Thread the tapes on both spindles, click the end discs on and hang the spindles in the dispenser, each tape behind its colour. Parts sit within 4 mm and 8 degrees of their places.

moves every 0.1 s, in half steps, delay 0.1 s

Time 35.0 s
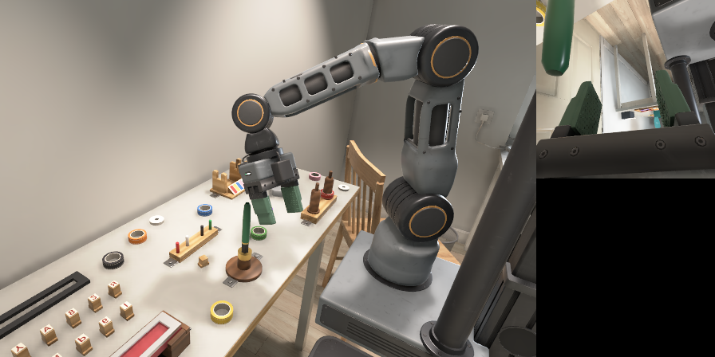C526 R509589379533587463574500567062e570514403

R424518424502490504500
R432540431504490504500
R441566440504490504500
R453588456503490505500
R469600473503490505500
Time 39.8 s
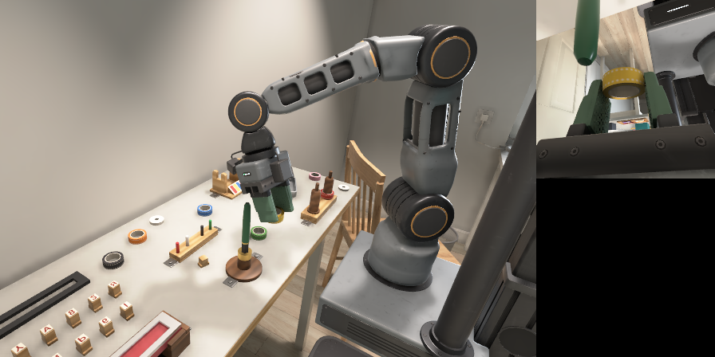C526 R510589385533591473563500578040e571514403

R561502590
R557502592
R555500596
R554500598
R549502598
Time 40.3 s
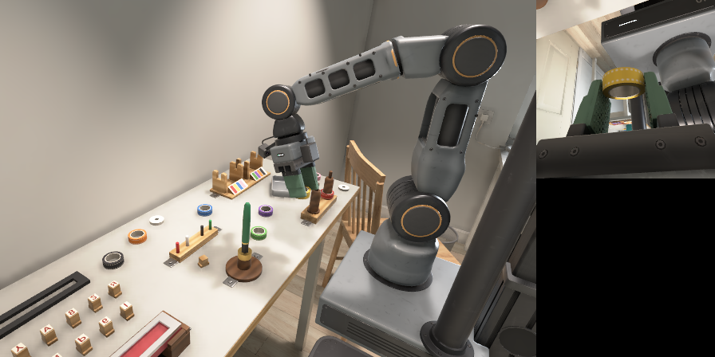C526 R525589409533591473563501578040e585513404

R548502599
R542502602
R540502603
R537502605
R535502605
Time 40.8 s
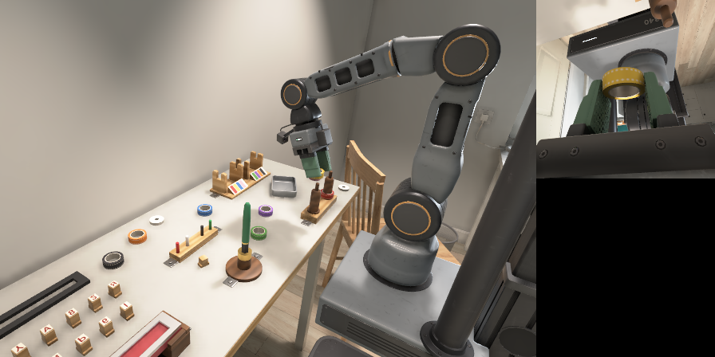C526 R537589438532591473563501578040e584513405

R532502607
R530504608
R529512606
R528522600
R520536575
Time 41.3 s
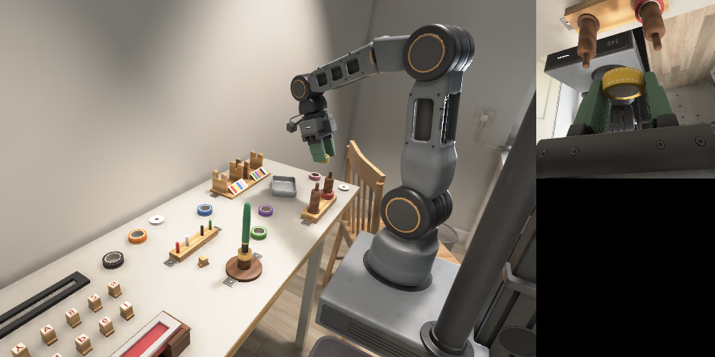C526 R545591466533591473563500578040e575514416

R511542548
R505530524
hold
hold
hold
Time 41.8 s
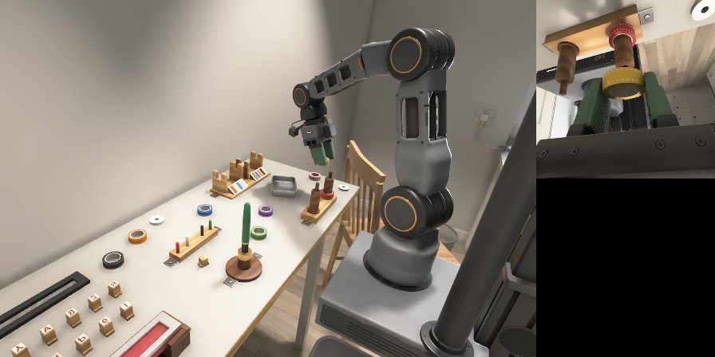C526 R546596472533591474563500578040e573516422

R515504486
R532512470
R534526470
R521538480
R509540491
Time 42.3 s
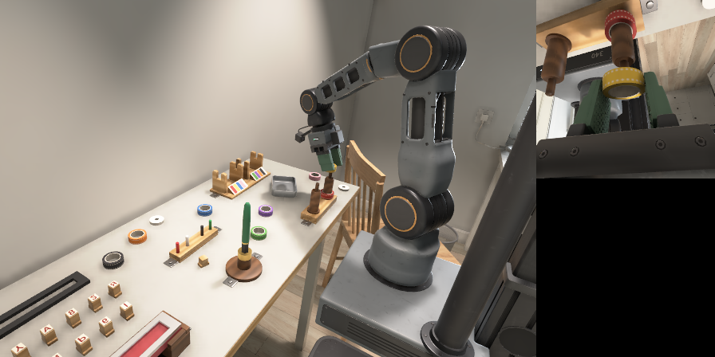C526 R552600467533591474562500578040e575514418

R503534496
R500538500
R500546500
R500550500
R500548500500500500510
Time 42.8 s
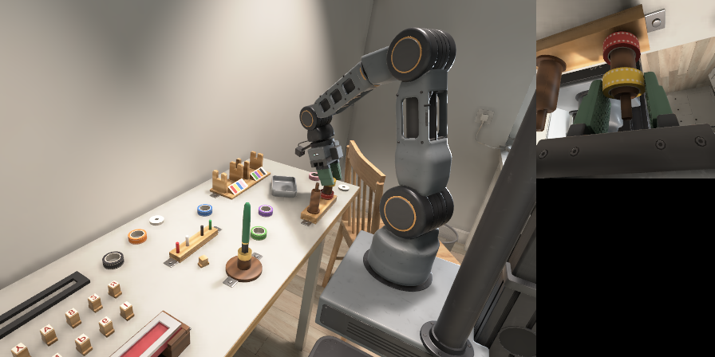C526 R553611466533591474562500578040e573515422

R498530501500500500508
hold
hold
hold
hold
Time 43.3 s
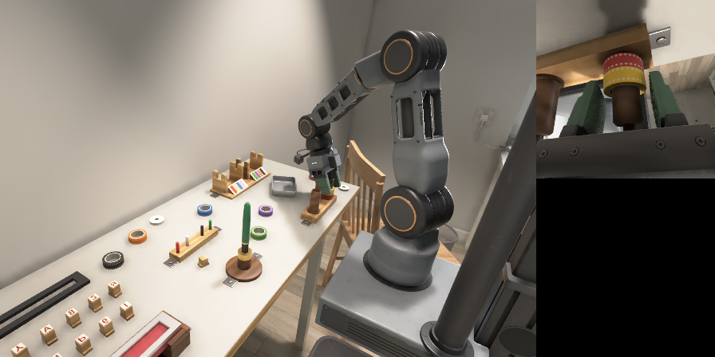C526 R553616466533591474562500578048e571517426

hold
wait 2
R500470500500500500514
R500440500
R500418500
R492416497
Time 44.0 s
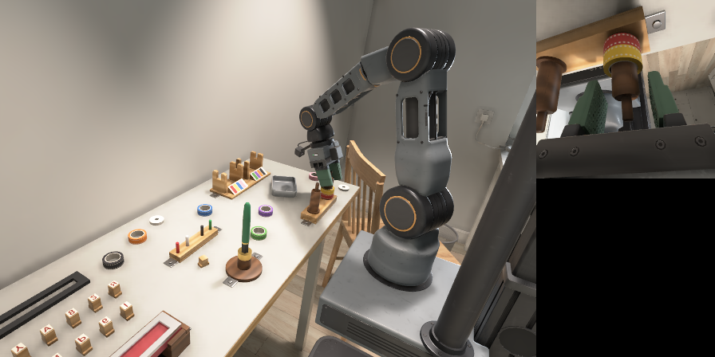C526 R553608466533591474562500578048e573516422

R459432489
R422454479
R397474473
R392486472
R390494473
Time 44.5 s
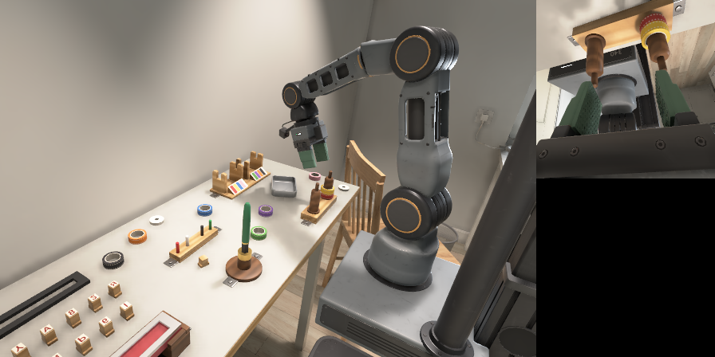C526 R536594462533591474562500578062e573515418

R389498471
R389500471
R389502471
R389504471
R389506471
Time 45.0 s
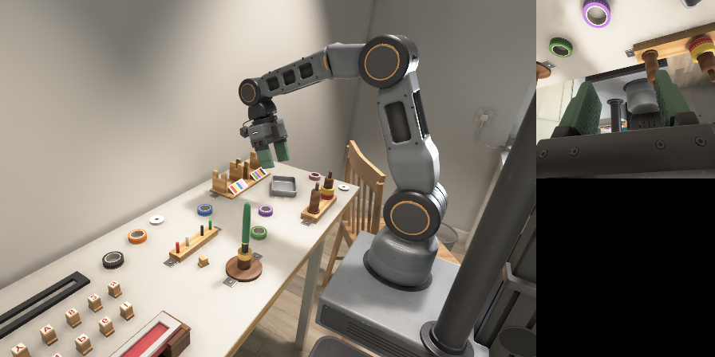C526 R504593453534591474562499578062e555521423

R389512471
R390520473
R393530473
R399542472
R411564475
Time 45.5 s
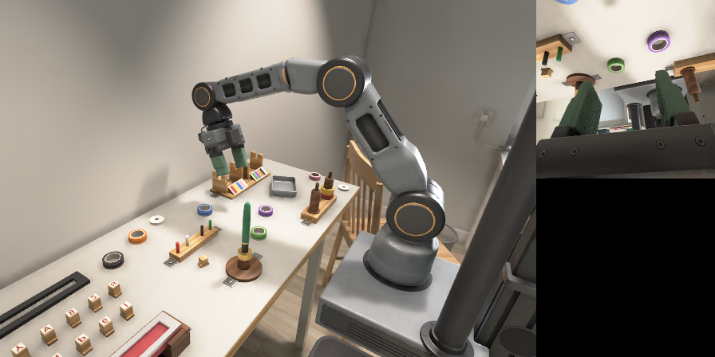C526 R476599445534590474562499578062e535534426

R428580482
R454580489
R478568496
R493542499
hold
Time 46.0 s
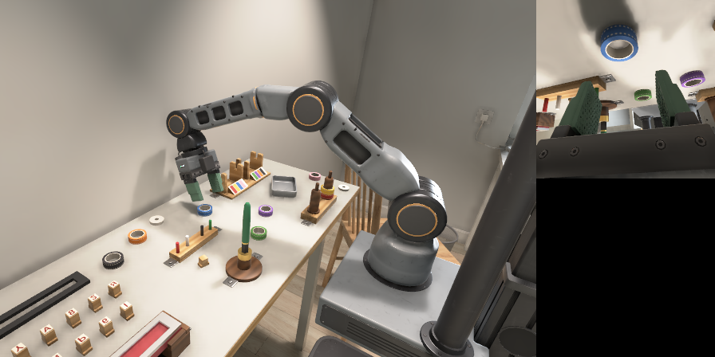C526 R466615442534590474562500578062e525545427

hold
hold
R500522500
R498542501
R498550501
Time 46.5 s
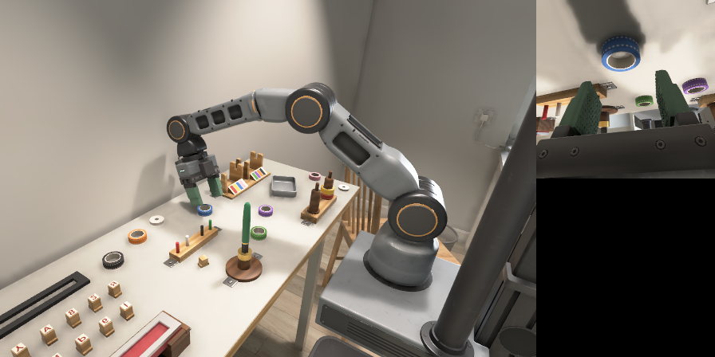C526 R466619442533591474562500578062e524546428

R498540501
R500524500
hold
hold
R500498500500500500495
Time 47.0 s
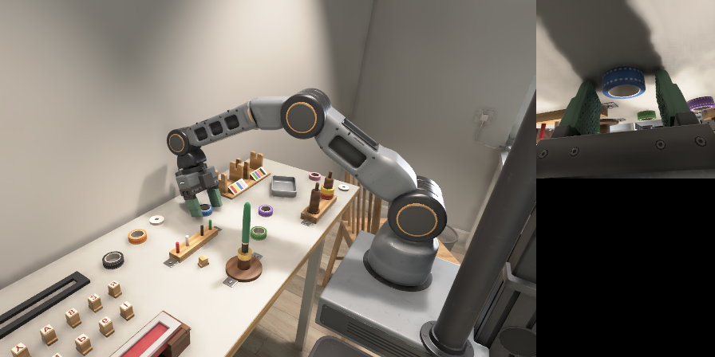C526 R465626442533591474562500578062e522550428

hold
R500500500
hold
R500500500500500500495
hold
R500500500500500500495
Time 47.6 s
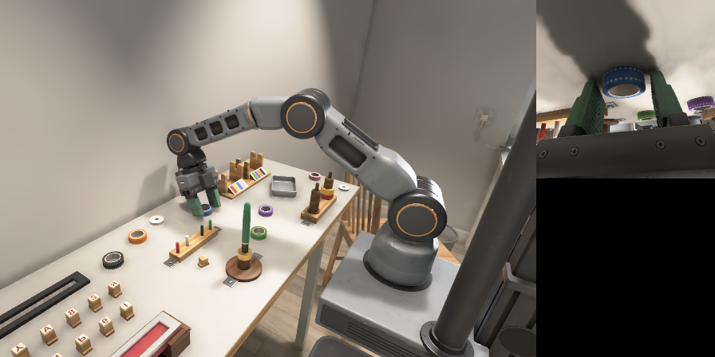C526 R465626442533591474562500578053e522550428

hold
R500500500500500500495
hold
R501500502500500500495
hold
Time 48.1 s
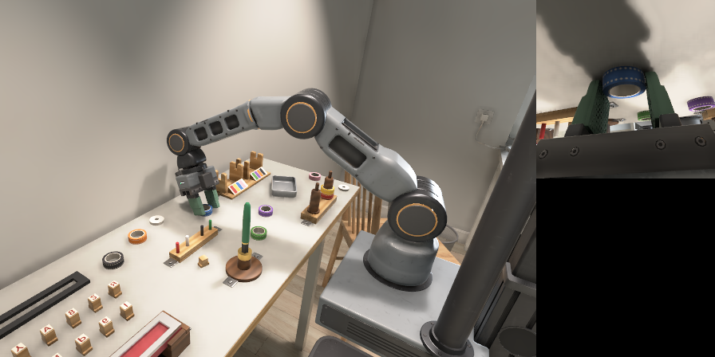C526 R465626442533591474562500578041e522550428

R500500500500500500495
hold
R500500500500500500495
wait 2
R500476500
R503448501
R511422504
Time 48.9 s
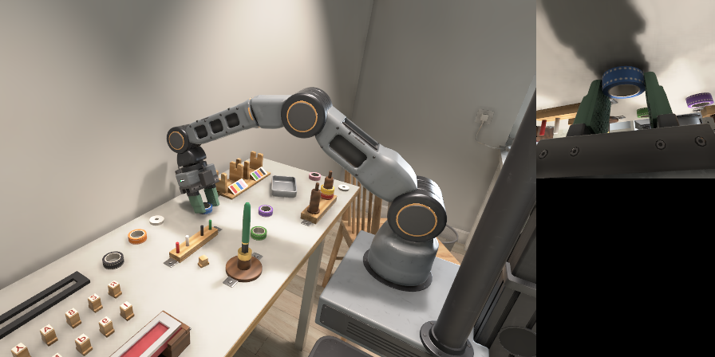C526 R465623442533591474562500578040e522549428

R524412508
R546412515
R567424522
R582442530
R593458534
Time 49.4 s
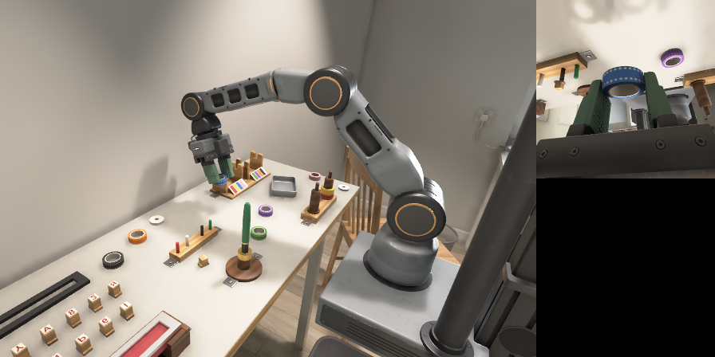C526 R479601447533591474563500578040e536533427

R598474536
R600484535
R603492536
R603496536
R604500537
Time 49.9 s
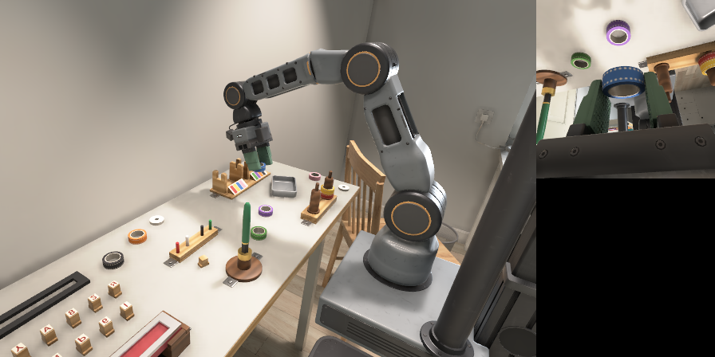C526 R503596456533591473563500578040e551523426

R604500537
R604500537
R604500537
R604502537
R600500535
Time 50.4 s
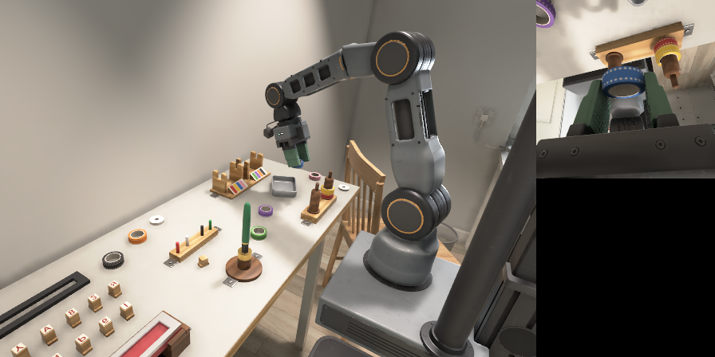C526 R530596466533591473563500578040e565517424

R584500529
R565500523
R536502513
hold
hold
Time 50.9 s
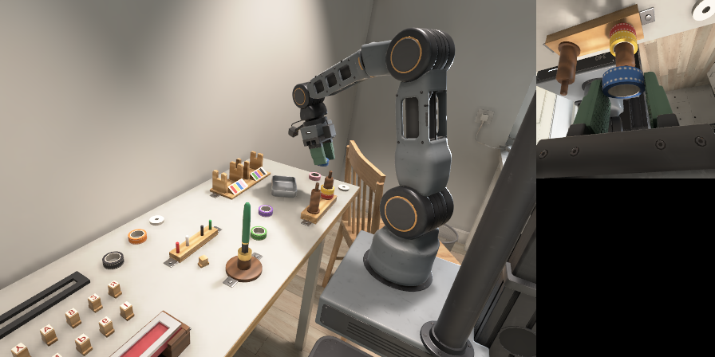C526 R546596472533591474563500578040e573516422

hold
R516502487
R530504476
R533514472
R525528478
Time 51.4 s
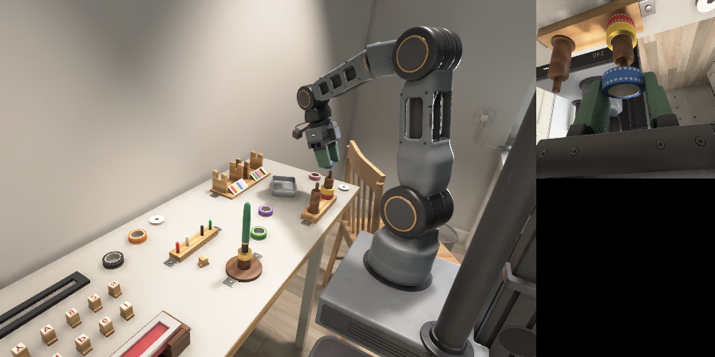C526 R550597469533591474562500578040e574515419

R514536488
R504534496
R500532500
R500532500
R500536500
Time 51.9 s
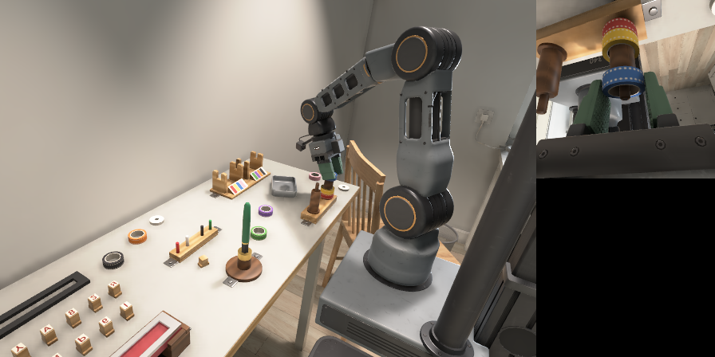C526 R553607466533591474562500578040e574515421

R498538501500500500510
R500526500500500500508
hold
hold
hold
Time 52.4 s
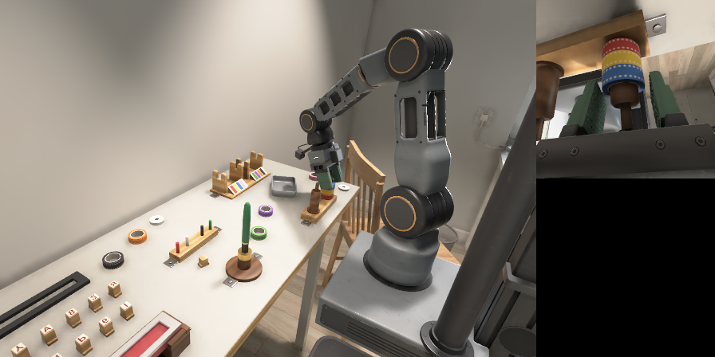C526 R553612466533591474562500578048e572516423

hold
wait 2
R498470501500500500514
R498440501
R501418502499500498500
R500414509496500497500
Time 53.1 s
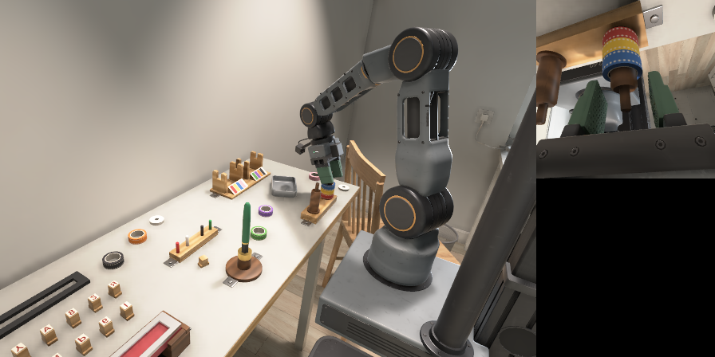C526 R553606467533591474563500578048e574515420

R500416536495500494500
R498426564494500492500
R495452592491500491500
R495478606490500489500
R494500613492500488500
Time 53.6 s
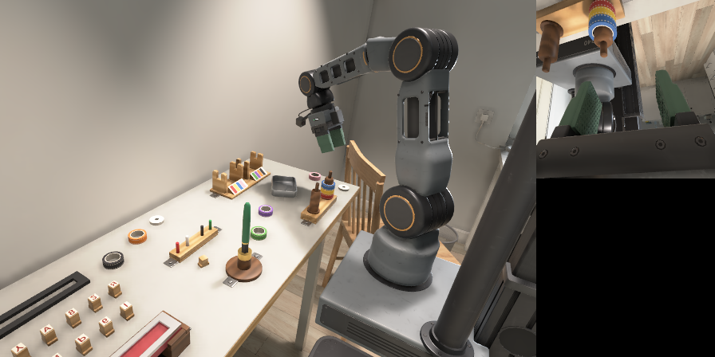C526 R552586479537588470562500578062e573516425

R496520607493500490500
R496550594493500490500
R497578575493500490500
R499598552493498490500
R501606533494498492500
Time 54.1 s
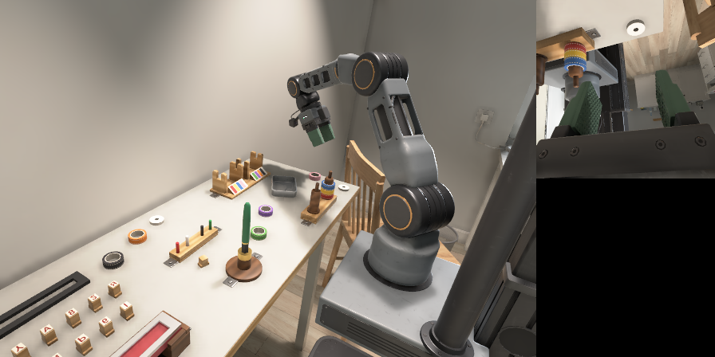C526 R550597506546581463563500578062e562534453

R502596517494500492500
R501574506496500493500
R500540500
R499514498500500500500
R500502500
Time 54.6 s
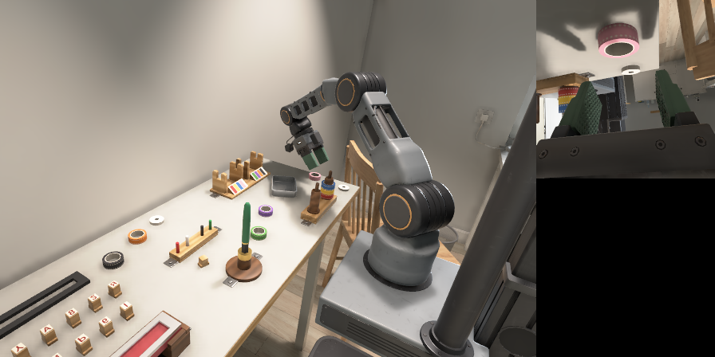C526 R550615509551576460562500578062e558542460

hold
R500502500
R500520500
R501542502
R501548502
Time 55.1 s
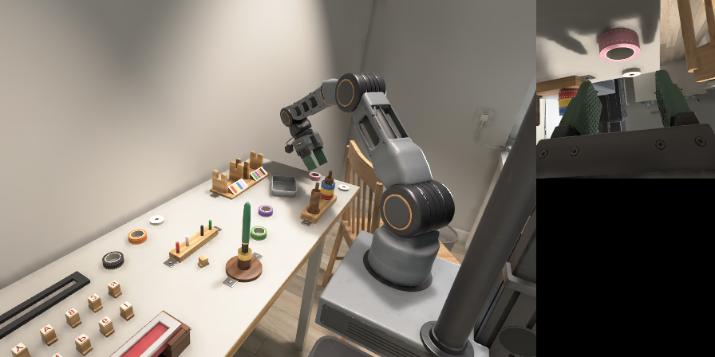C526 R550617509550577460562500578062e558543460

R500540500
R500524500
hold
R500500500
R500500500500500500495
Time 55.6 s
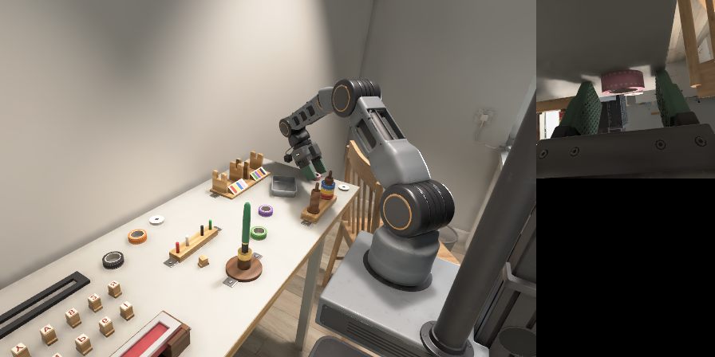C526 R550625509550577460562500578062e557546463

hold
hold
hold
R500500500500500500495
hold
R500500500500500500495
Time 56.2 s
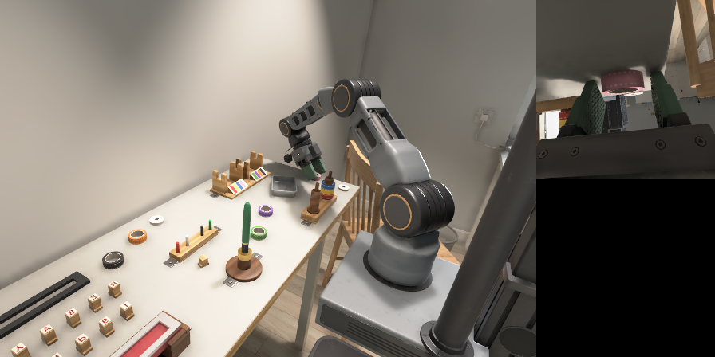C526 R550625509550577460562500578052e557546463

hold
R500500500500500500495
hold
R500500500500500500495
hold
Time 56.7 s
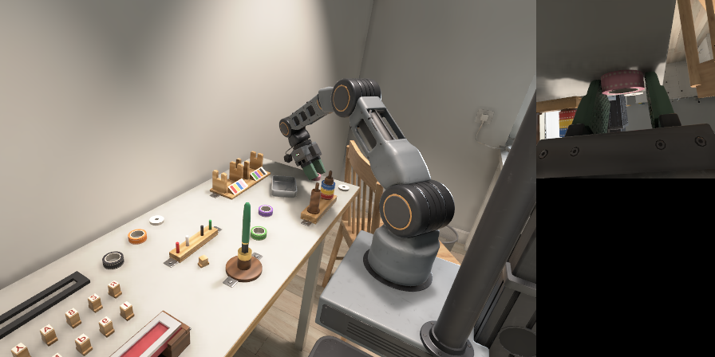C526 R550625509550577460562500578042e557546463

R500500500500500500495
hold
R500500500500500500495
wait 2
R500474500
R499448498
R499420494
R498406487
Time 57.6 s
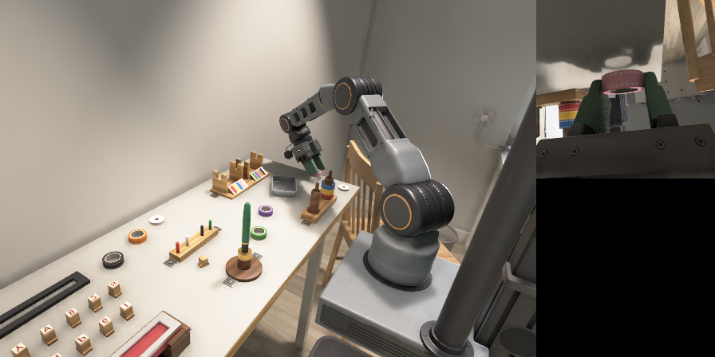C526 R550620509550577460562500578040e558544461

R495402469
R495410449
R491434424
R486462406
R485484395
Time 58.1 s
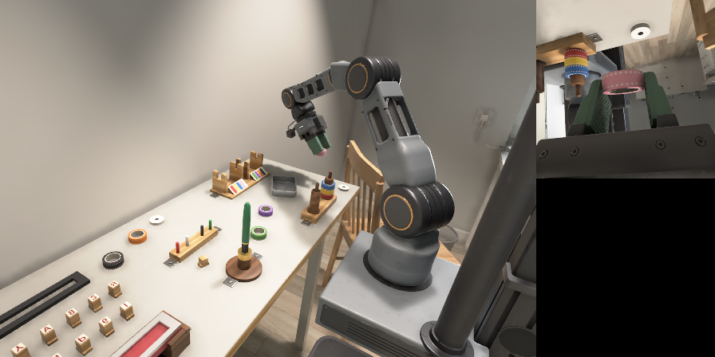C526 R549596496550577460562499578040e562527444

R485496394
R488500410
R490500431
R495502462
R498502487
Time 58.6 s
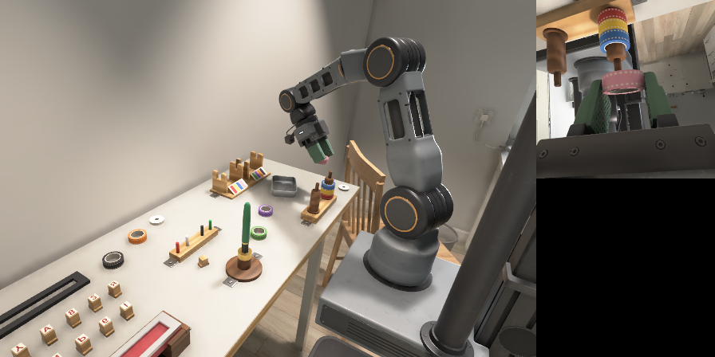C526 R546595474551577460562499578040e565520432

hold
hold
R515502486
R531508473
R535520471
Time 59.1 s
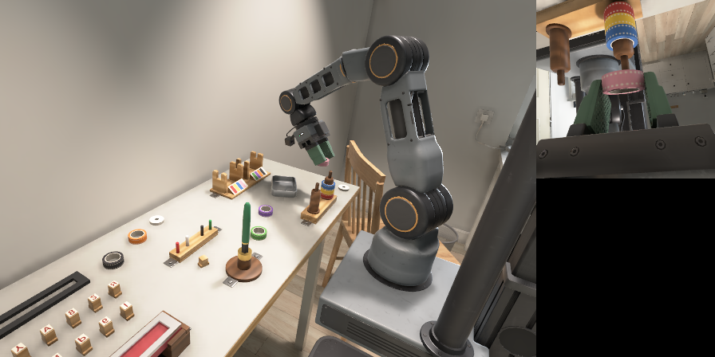C526 R547596471550576460562500578040e566519430

R524534481
R512538492
R505534497
R500532500
R500532500500500500510
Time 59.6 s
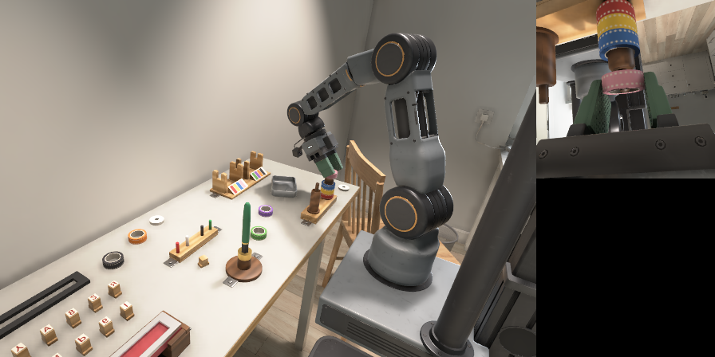C526 R553603467550576460562500578040e568519429

R500520500501500502508
R500506500
R500500500500500500500
hold
hold
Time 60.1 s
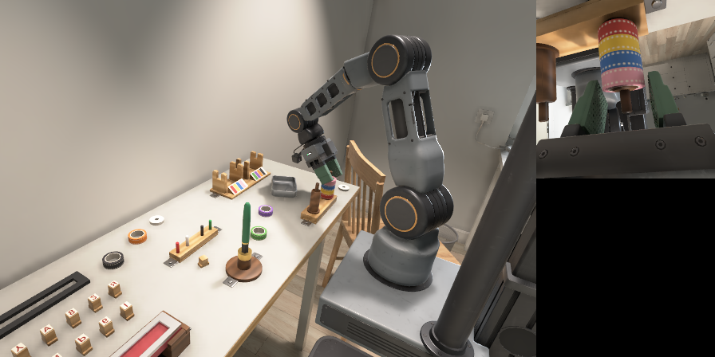C526 R553608467550577460562500578048e566520431

hold
hold
hold
R500472500500500500514
R496442497
R484426486500504500500
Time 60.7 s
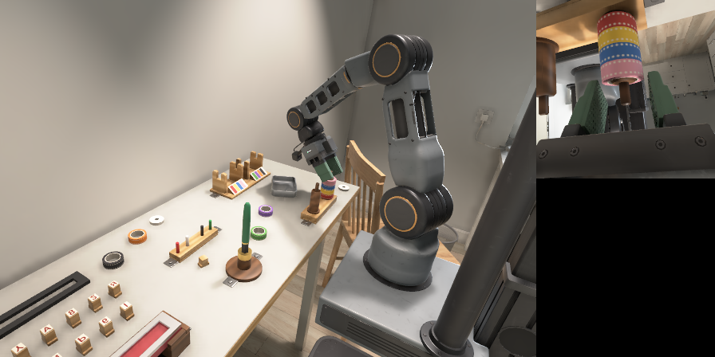C526 R553602467550577460562500578048e568518428

R470430471500508500500
R446444451500510500500
R428462433500512500500
R418480425500514500500
R414490422498514501500
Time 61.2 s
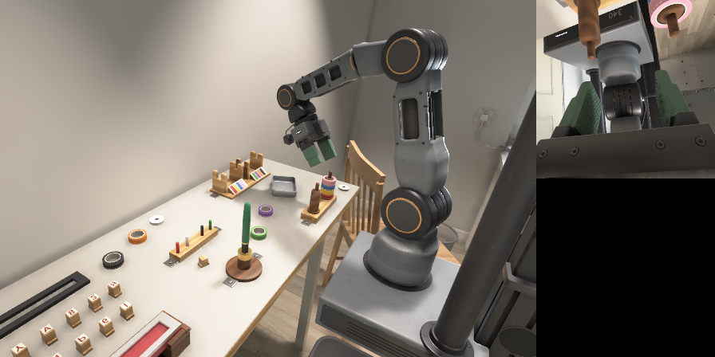C526 R540589455547577457568499573062e570516421

R414498422498514501500
R414504422498514501500
R413510421498514501500
R414520422500514500500
R421540428500514500500
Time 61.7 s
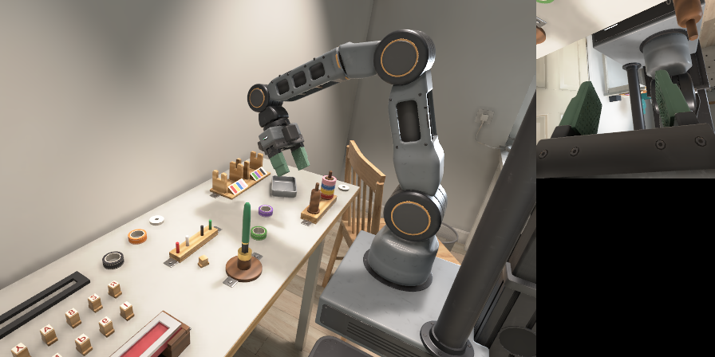C526 R516590432541577451577499563062e562517418

R427558436498514501500
R443580448498514501500
R459594463498514501500
R476592479501512502500
R488574490501508502500
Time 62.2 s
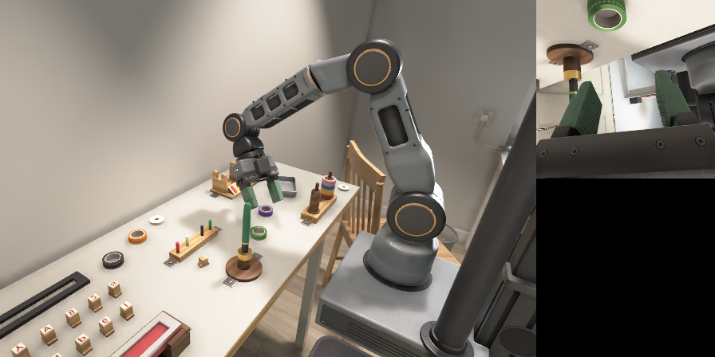C526 R503608420536576446584500555062e551522419

R496542497
R500514500500502500500
R500500500
hold
R500504500
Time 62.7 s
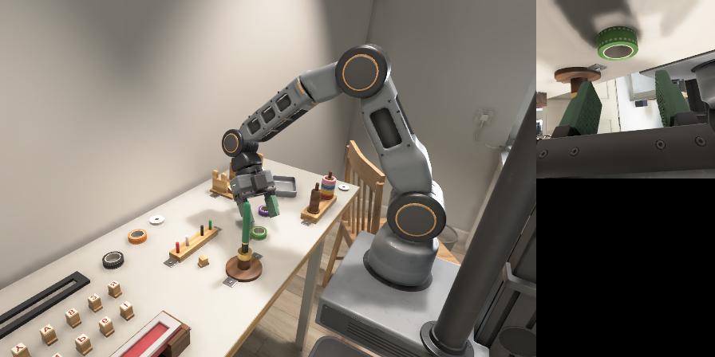C526 R503615419534577445585500553062e546524421

R500522500
R499540498
R499546498
R499540498
R502524499
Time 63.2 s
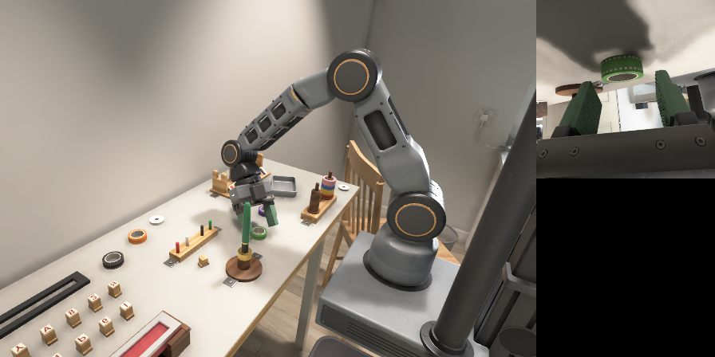C526 R502623419534577445585500553062e543527422

hold
hold
R500500500500500500495
hold
hold
hold
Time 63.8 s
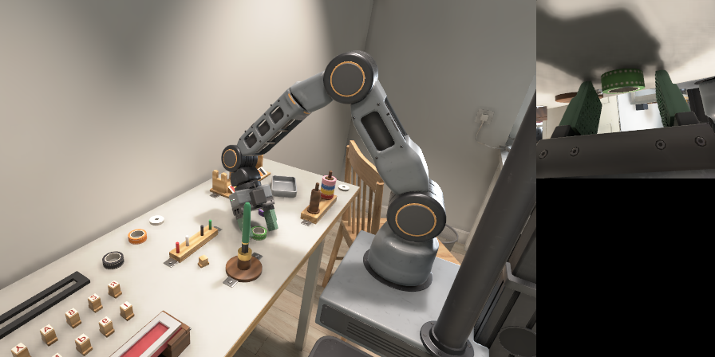C526 R503625418534577445585500553061e541528423

R501498502500500500495
hold
R500500500500500500495
hold
R500500500500500500495
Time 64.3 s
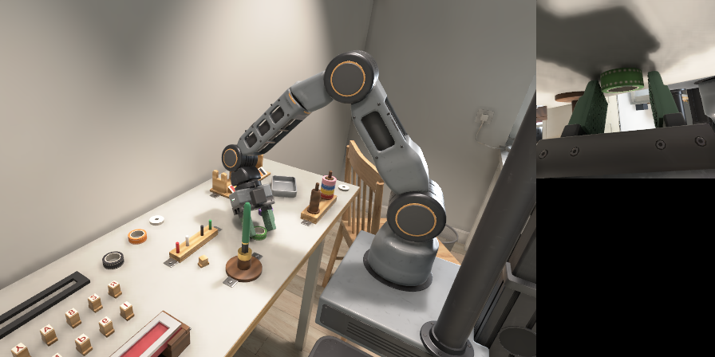C526 R503625419534577445585500553047e541528423

hold
R500500500500500500495
hold
hold
hold
R500476500500500500495
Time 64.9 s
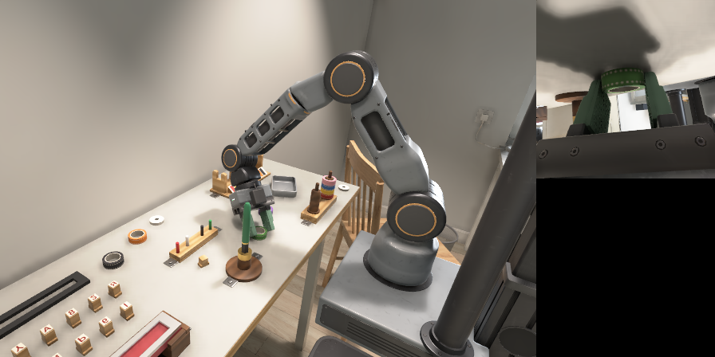C526 R503625419534577446585500553040e541528423

R501446502
R504418504
R509402509
R520396521
R533404535
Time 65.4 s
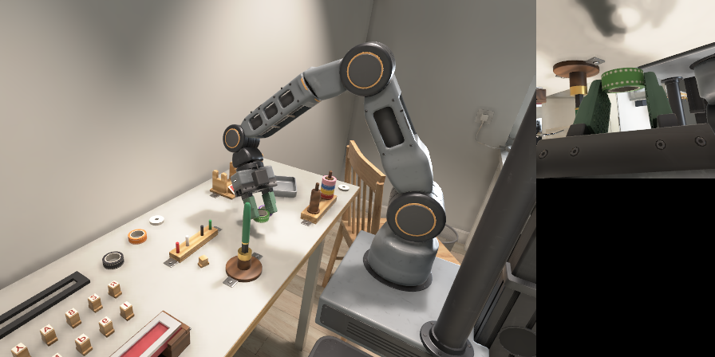C526 R503609420534577446585500552040e550522420

R552424550
R566444565
R575470574
R580490579
R581502580500500500500
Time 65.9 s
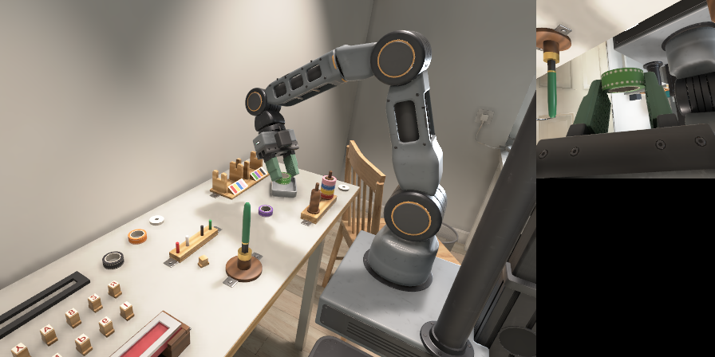C526 R517592434533577445585500552040e563517419

R578510579
R565518563
R548524546
R526518525
hold
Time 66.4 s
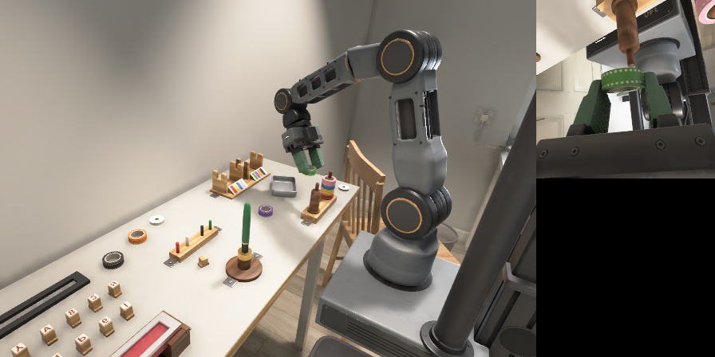C526 R535594451533577445585501552040e568517423

hold
hold
R508502480
R517506462
R520518459
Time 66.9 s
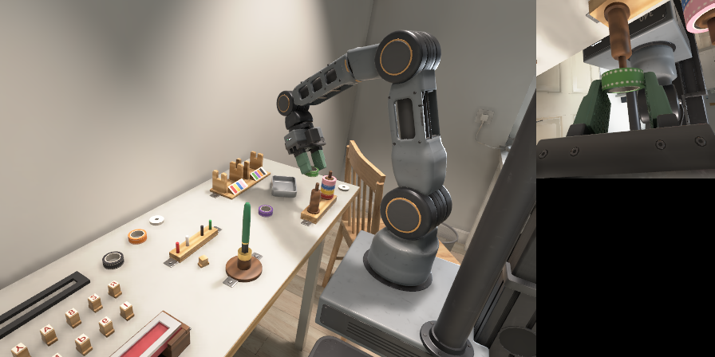C526 R536595451533577445585500552040e568517423

R515532468
R507536483
R502536495
R500536500
R500540500
